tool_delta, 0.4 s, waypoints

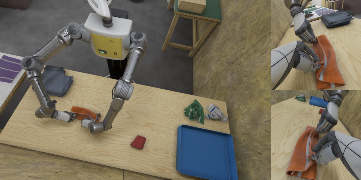R -441 1095 260, 14 94 32, 88 2 -47, 0, tips 18 44 134, 24 61 135, 6 57 138, -12 51 131. L -295 1095 218, 4 94 34, 100 -2 -6, 0, tips 18 -47 134, 26 -61 134, 4 -56 136, -11 -54 132. Base. Camera 1150, 7 90 42, 100 -8 0

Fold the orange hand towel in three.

R499500500500500500500t505542475i497476488m499481488r500500500 L499501500500500500500t506459475i495522489m501515492 B500500500
